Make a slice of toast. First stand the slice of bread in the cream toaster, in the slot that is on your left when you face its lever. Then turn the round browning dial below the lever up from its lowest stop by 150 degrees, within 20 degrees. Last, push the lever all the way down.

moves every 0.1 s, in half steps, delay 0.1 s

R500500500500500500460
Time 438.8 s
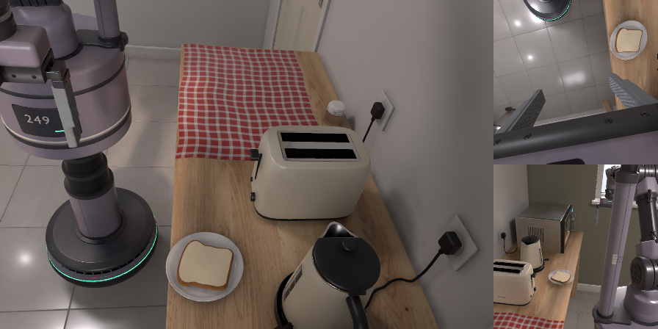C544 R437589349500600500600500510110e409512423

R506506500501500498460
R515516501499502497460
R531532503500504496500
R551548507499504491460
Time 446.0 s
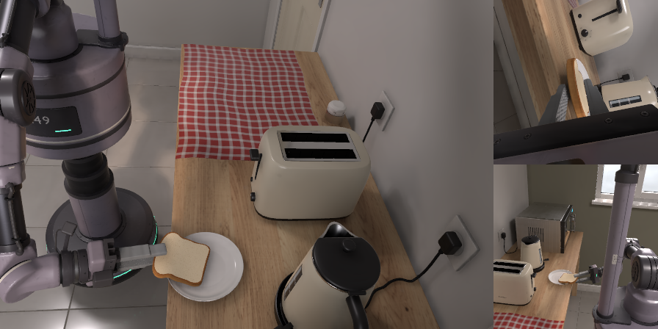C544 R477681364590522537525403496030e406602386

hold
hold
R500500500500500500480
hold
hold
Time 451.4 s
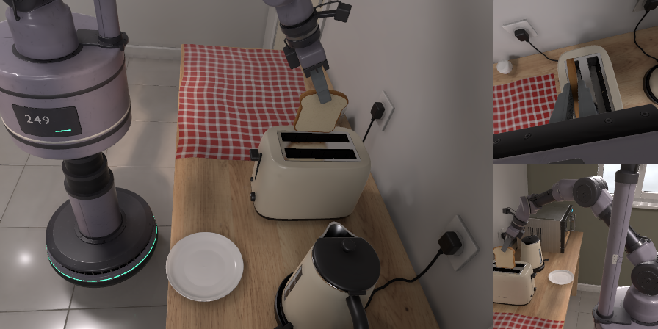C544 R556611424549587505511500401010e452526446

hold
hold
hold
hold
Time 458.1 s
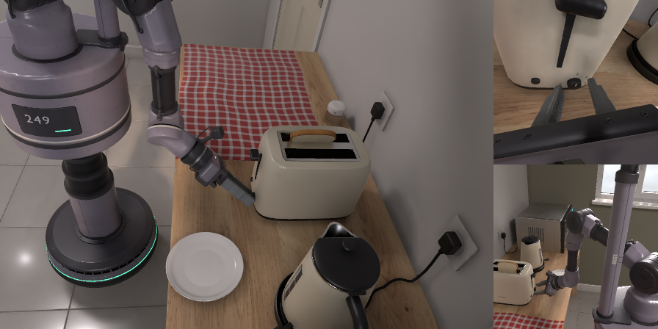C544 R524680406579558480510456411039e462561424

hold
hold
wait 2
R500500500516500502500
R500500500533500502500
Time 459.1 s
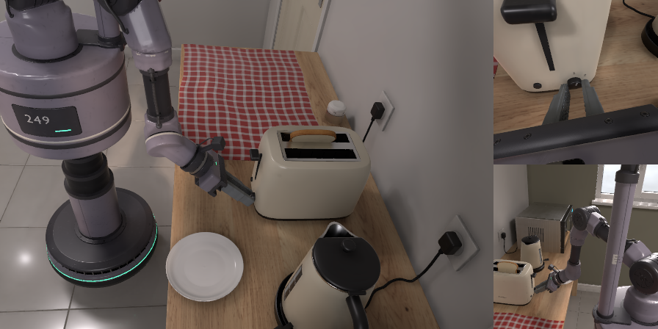C544 R524680407577564500511486402022e457559419

R500498500536500505500
R500498500535502505500
R502498501535502503500
R503498499537502504500
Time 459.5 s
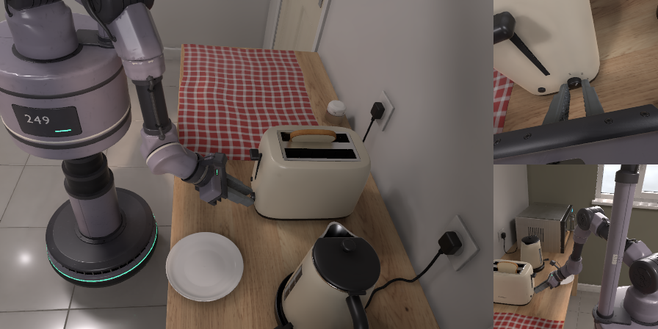C544 R524680407575564518512514402022e454560413

R501498498535502503500
R501498498535504503500
R501498498535504503500
R501498498535502503500
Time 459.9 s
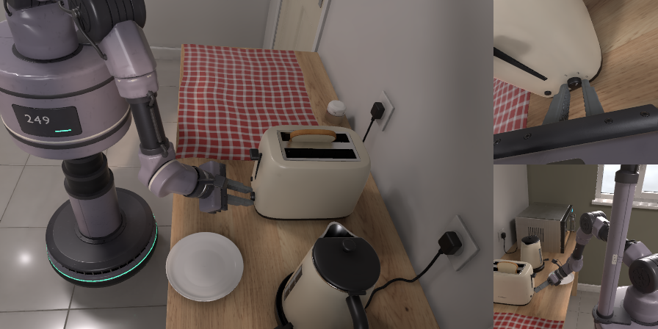C544 R524680408572559536511542410022e451567408

R501498498537502504500
R501498498537504504500
R503498497535504503500
R503498497533502504516
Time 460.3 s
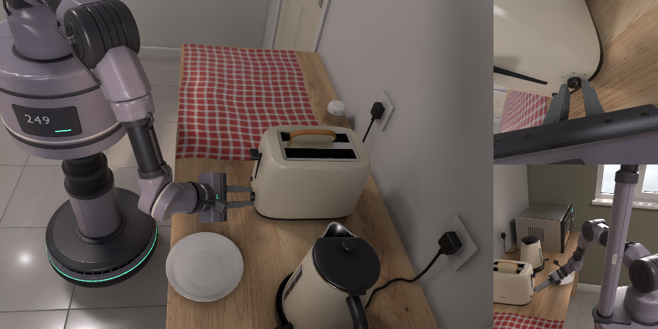C544 R523680408571548552509567426022e448577404

R501498496520504503500
R501498496506504500500
hold
hold
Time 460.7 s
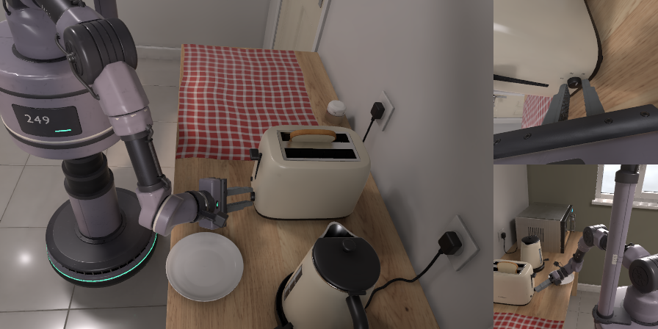C544 R523679408570542557508576435035e447584403

hold
R502500501498502499500
R502502501484500498500
R500502500469500497500
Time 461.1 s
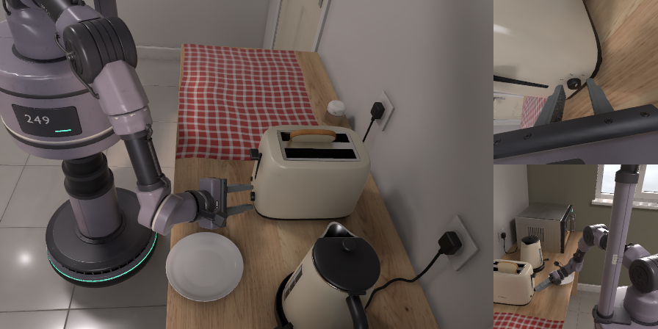C544 R524680408571543556507574433038e447584403

R500500500463500496500
R501500498463500496500
R501502498463500496500
R501502498463500496500
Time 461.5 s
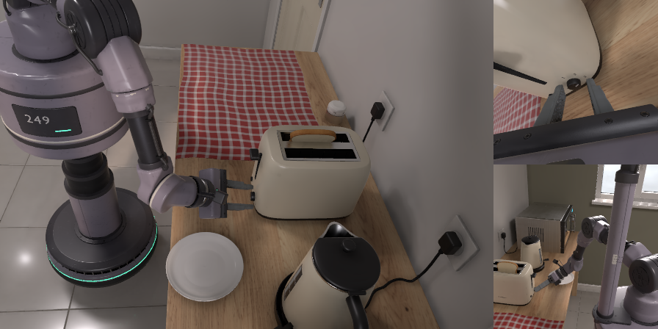C544 R524680407573554542510552415038e449573405

R500500500463500496500
R500500500463500496500
R501500498463500496500
R501500498463500496500
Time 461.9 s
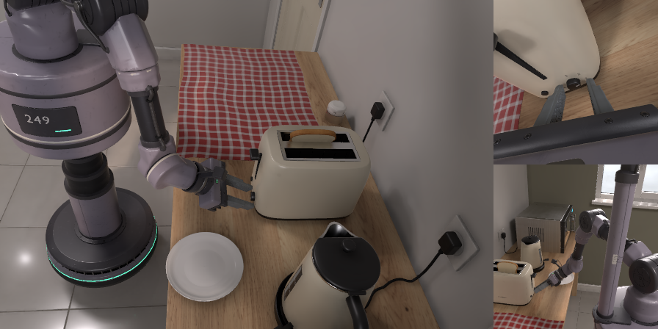C544 R524680407575562525511526404038e451564410

R501500498463500496500
R501500498463502496500
R501502498463502496500
R501500498463500496500
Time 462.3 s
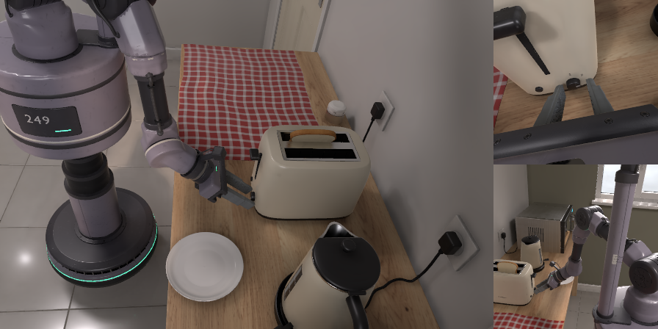C544 R524680407576564507511497401038e455559415

R503500499462500494500
R503500499462500494500
R501500498463502496500
R501500498465502497500
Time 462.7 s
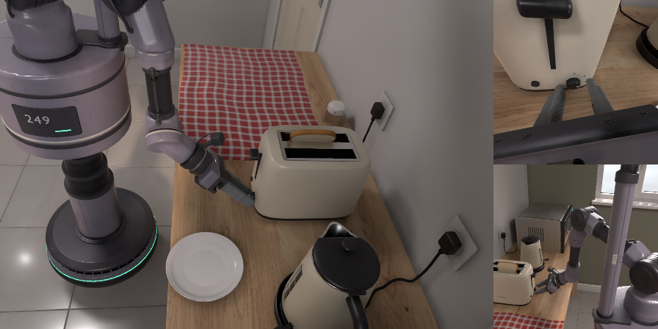C544 R524680406578561489511469406038e459559420

R501500498477502498500
R501500498493502497500
hold
R502500501500500500462
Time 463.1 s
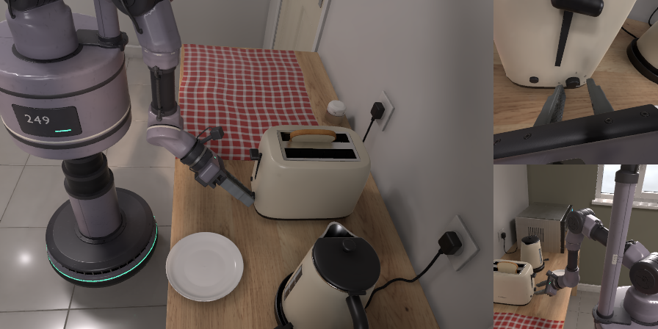C544 R524680406579558480510456411038e462561424

hold
hold
hold
hold
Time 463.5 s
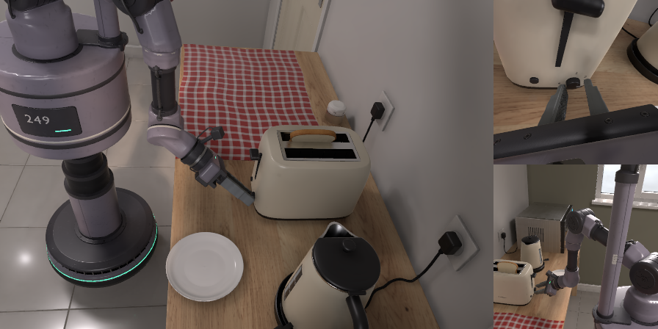C544 R524680406579558481510456411023e462561424

hold
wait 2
R500498500515500499500
R500498500532500501500
R502498501537500504500
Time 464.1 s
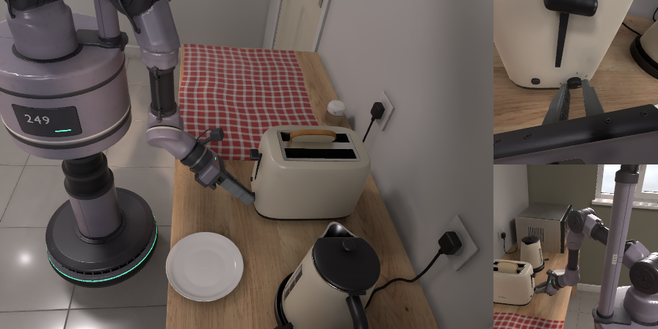C544 R524680406579560486510464407023e461560423

R502498501537500504500
R502498501535500503500
R503498499535502503500
R501498498535502503500
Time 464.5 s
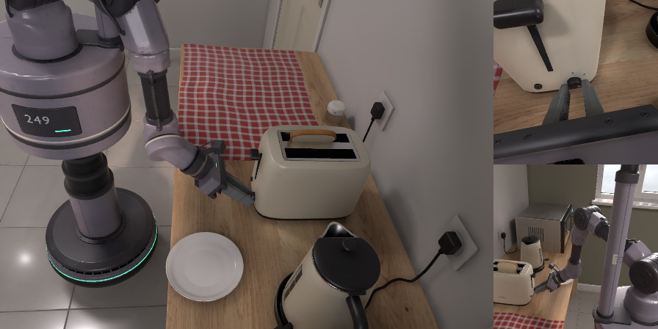C544 R524680407577564505512493401023e456559417

R501498498535502503500
R501496498535502505500
R501496498537502504500
R501498498537502504500
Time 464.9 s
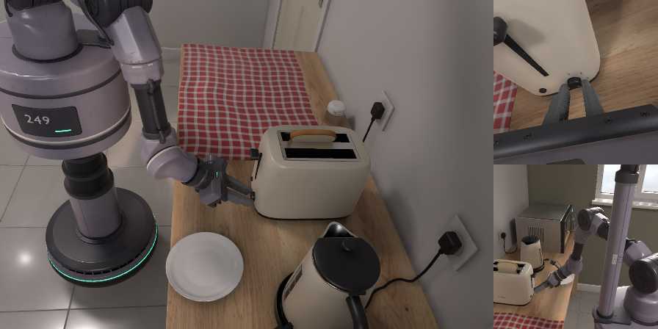C544 R524680408574563523512521403023e453562412

R501496496535502503500
R501496496535502503500
R501496496537502504500
R501496498537504504500
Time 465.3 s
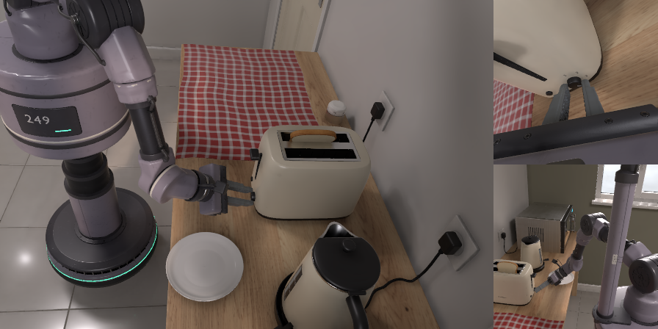C544 R524680408572557541511549413023e450569407

R501496498535504503500
R501496498537504504500
R501496498535504503515
R501496496521504502500
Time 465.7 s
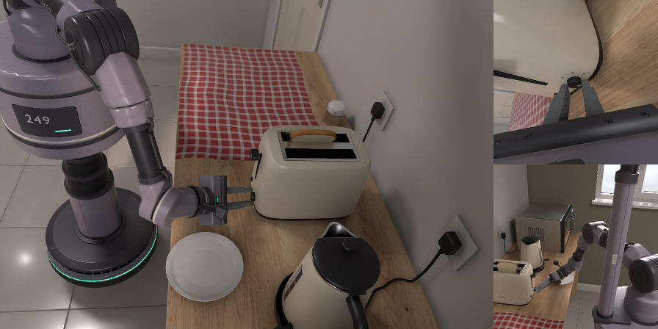C544 R523680408570545555508572431023e448580403

R501498496
hold
R501498496
hold
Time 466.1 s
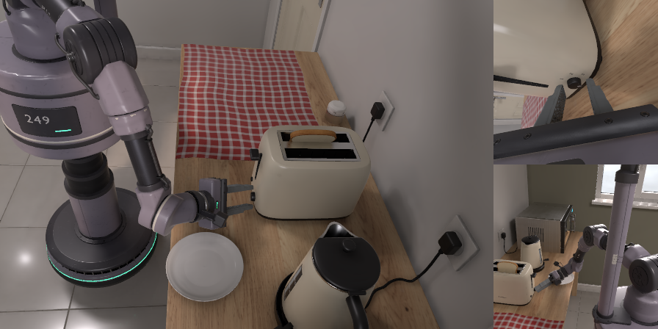C544 R524679408571542557507575435038e447584403

hold
hold
R492496493494500498500
R484488485487500495500
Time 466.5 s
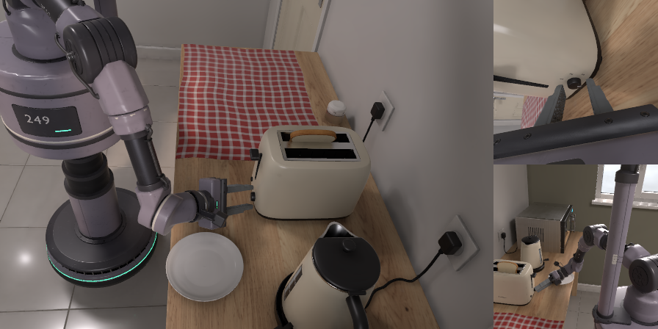C544 R523679408571543556507575434038e447584403

R477476483477502493500
R472462485471502493462
R475438499467502492500
R484420515465502491500
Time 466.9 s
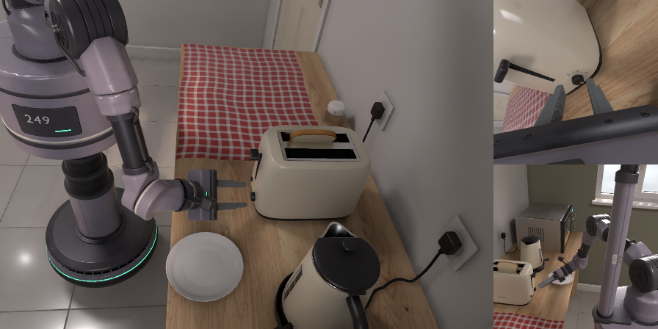C544 R518672404574548546509561421038e444572402

R488414525467500492500
R489412528467500492500
R489412528467500492500
R494414528467500492500
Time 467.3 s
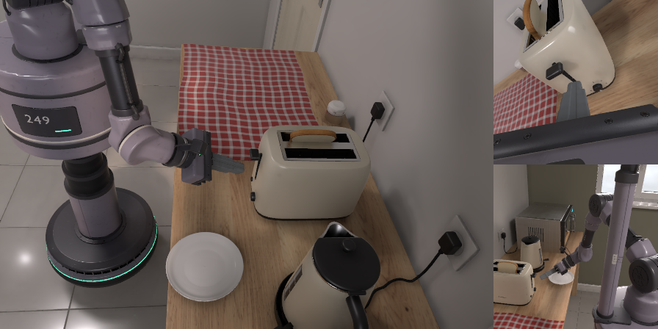C544 R515653409579554530511536407000e442546410

R506428524468500490500
R519450518468500490500
R534480511469500490500
R541506505473502492500
